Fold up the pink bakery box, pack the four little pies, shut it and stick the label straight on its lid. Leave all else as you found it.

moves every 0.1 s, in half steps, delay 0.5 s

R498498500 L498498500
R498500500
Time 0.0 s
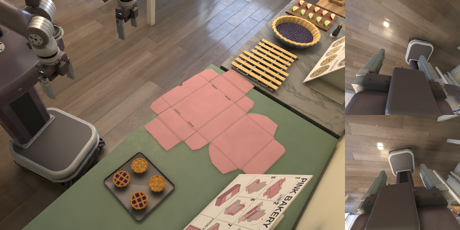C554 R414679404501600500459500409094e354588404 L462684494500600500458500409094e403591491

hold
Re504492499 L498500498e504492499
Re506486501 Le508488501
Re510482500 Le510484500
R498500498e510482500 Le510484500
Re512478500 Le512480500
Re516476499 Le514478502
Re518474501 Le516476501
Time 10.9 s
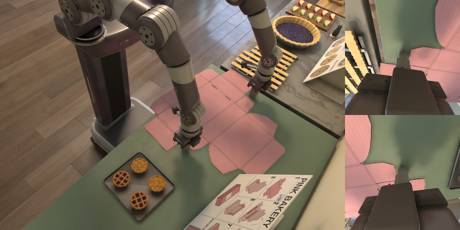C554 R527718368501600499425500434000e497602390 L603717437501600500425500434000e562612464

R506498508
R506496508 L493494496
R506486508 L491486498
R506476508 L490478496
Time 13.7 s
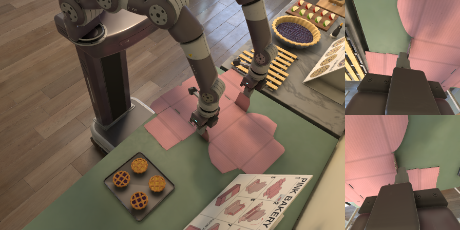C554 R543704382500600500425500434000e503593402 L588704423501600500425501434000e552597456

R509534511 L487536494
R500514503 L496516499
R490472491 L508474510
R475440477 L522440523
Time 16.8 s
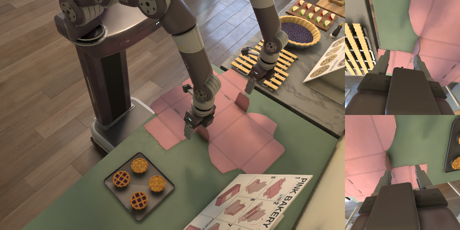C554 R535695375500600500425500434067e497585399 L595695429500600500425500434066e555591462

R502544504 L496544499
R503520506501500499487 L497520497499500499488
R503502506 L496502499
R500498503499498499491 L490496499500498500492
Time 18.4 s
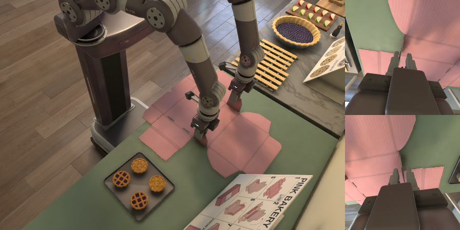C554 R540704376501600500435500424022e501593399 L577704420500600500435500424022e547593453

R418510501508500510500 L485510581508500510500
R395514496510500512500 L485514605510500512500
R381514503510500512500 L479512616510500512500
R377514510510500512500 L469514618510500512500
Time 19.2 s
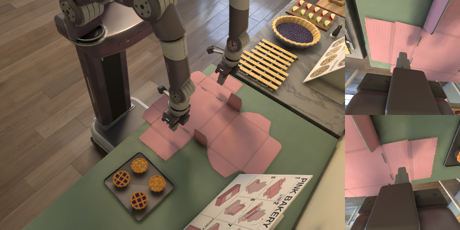C554 R511707383494600506435501424000e494586397 L565707448494600505435500424000e548585462

R477518519 L475518521
R490514508 L490514508
R497512503 L499512501
R499510501 L499510501
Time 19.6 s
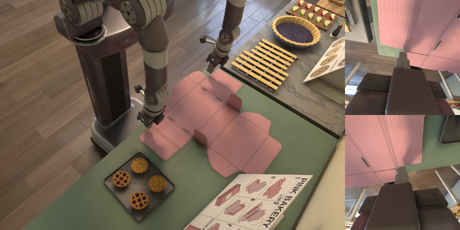C554 R487713391485598513435500424000e488589391 L554713470485598513435500424000e553588469

R499506501 L499506501
hold
hold
R506502511 L497500494500502500500
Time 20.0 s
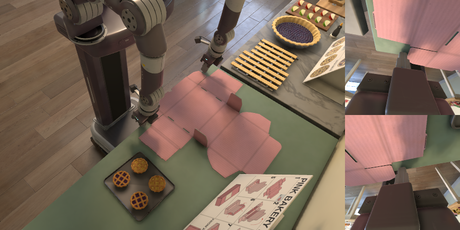C554 R484717393484598515435500424000e488592390 L551717473483597515435500424000e555592468

R511502521 L494500489
R512502522500502500500 L492500488500502500500
R509500517 L492500490
L494500495
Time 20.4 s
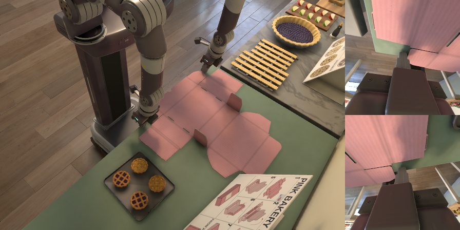C554 R484717393484598514435500424000e488592390 L551717473483598515435500424000e555592468

R505496507 L496496496
R505488507 L496488496
R505478507 L493478496
R508468510 L490468493
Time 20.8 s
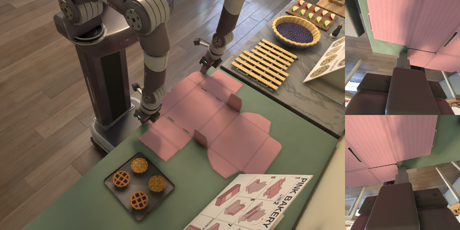C554 R486717396483598514434499425000e490592393 L550717470484597516434501425000e554592466

R509462514 L485462489
R514460518 L482462484
R514468518 L484470485
R497500497 L500502506
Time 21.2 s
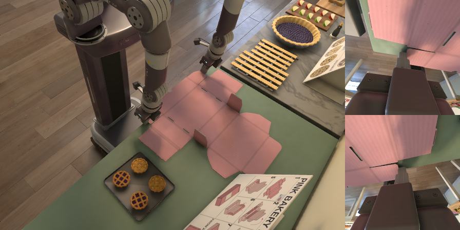C554 R486716396483598513434499425000e490591394 L550716470484597516434502424000e553591466

R479536475e501536457 L518536525e513514509
R481550477 L517550523e532550513
R491544492 L508544510e524544500
R502524504 L496524499
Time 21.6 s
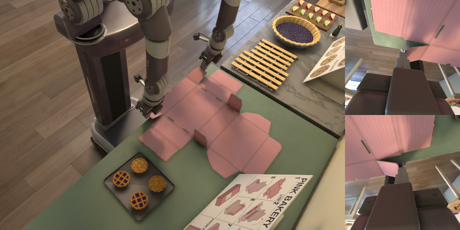C554 R488708399483598514434499425000e490584397 L548708468484597516435502424000e550584466

R505502510 L491502495
R506478511 L488480492
R506464511 L490464491
R511456515 L487456485
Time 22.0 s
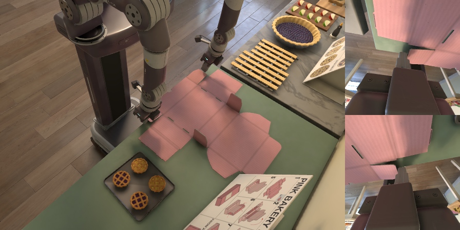C554 R486716395483597515434500425000e490591391 L551716471483597515434500425000e554591468

R517456520 L481456480
R523464529 L475464474
R528472534 L470472467
R535482542 L463482461
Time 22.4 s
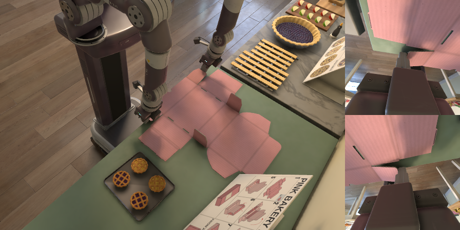C554 R487713397484598514434500425000e491588394 L549713470484598515434501425000e552588466

R540490548 L460490452
R542496549 L457496452
R539504546 L458504454
R536520544 L461520457
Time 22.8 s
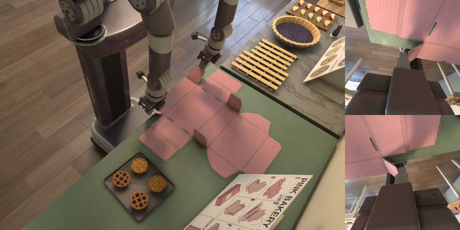C554 R492705403484598514434500425000e492581401 L544705464484597515434501425000e545581463

R532534540 L467534462
R524544530 L473544473
R517546520 L484546482
R508534512 L491536492
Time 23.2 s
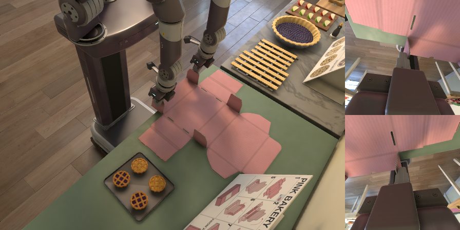C554 R501704413483598514434500425000e497581411 L536705454484597515434501425000e537581456

R500516503
R490474491 L508474510
R476440476 L521440525
R454432447 L545432552
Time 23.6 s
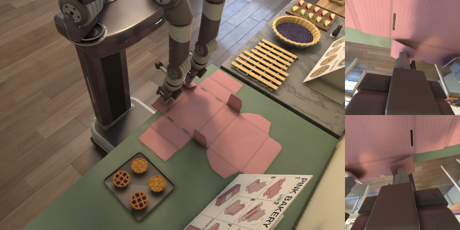C554 R506713419483598515434500425000e503589415 L530713448483597515434501425000e533589449

R438448425 L563448574
R458476421498500496500 L569476555497500497500
R489500423497500492500 L572500522493500496500
R501514404495500487500 L597514510487500494500
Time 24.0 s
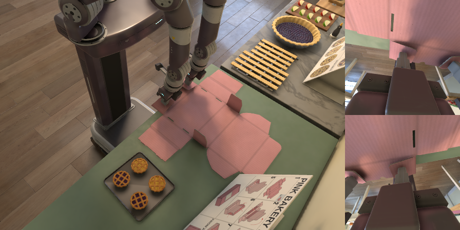C554 R505709417484598515434501425000e500585414 L532709449483598515434500425000e534585452

R503522378492500482540 L621520516483498489540
R500528370492500479540 L627528521481498488540
R496534380492500479540 L617534520481500488540
R499540409492502482522 L587540509484500491519
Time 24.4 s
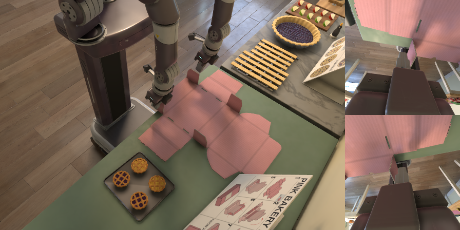C554 R497703402488598514434503425000e491579402 L546703459484598511434498425000e544579464

R503542443495502487500 L552540499488500492500
R504532471495500493500 L524530497
R500518492 L507518501
R497510500 L500512503
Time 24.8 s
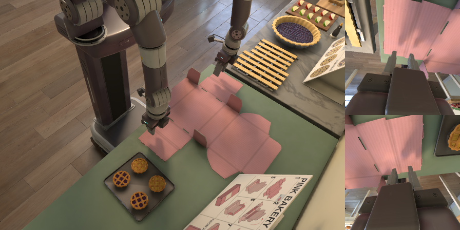C554 R497709376502599511435509425040e482586386 L572709462490599498435492425042e557587475

R499510501 L499510501
R499508501 L500506500
hold
hold
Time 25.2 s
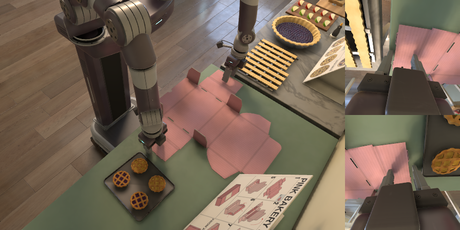C554 R498716368507599508435511425052e480594381 L579716462493599493435490425052e561594477

R503504506 L498502496
R509500511501502499500 L498498490
R512500514 L495498487
R510500512 L492500488
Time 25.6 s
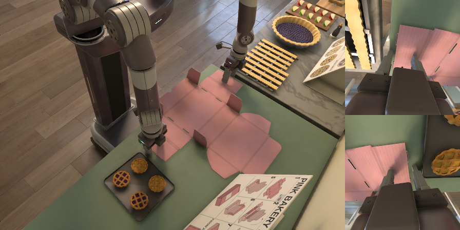C554 R498717368507600507435510425052e480594381 L579717462494600493434490425052e561595477

R506498508 L493498493
R503496506 L494494497
R503486506 L494484497
R502476507 L493474499
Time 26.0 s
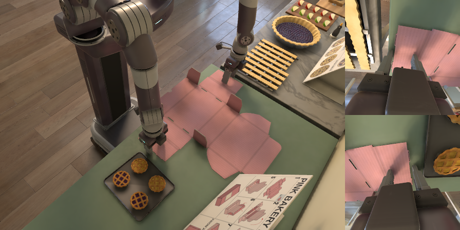C554 R499717369507600507434510425052e481594382 L579717460494600493435491425053e561595476

R505466510 L488466495
R509460514 L487462491
R514458518 L482460484
R515462522 L479462481
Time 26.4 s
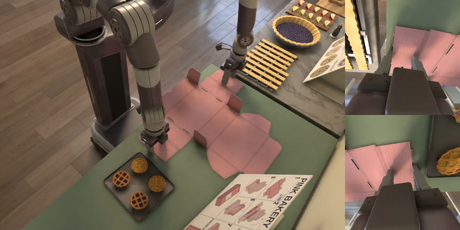C554 R500717370507600506434509425054e482594383 L578716460494600493434491425054e560594475

R520466526 L475466477
R517476523 L479478481
R490512491 L508514512
R463550461 L535550542
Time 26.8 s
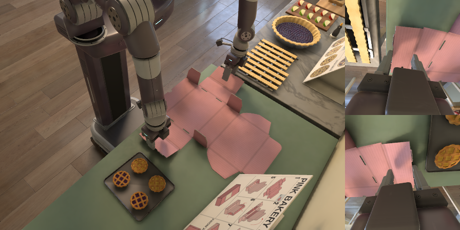C554 R501708371507600506434509425054e481586386 L577708458495600493434491425054e557586475

R469562466 L530562535
R490552488 L509552514
R496530502500500500500 L497528503
R497508503 L496508502
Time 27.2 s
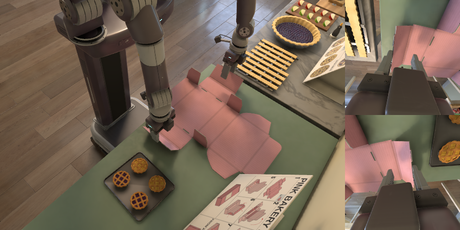C554 R504703374507600506434509425053e482581389 L574703455495600493434491425053e554582474

hold
L499498501
hold
hold
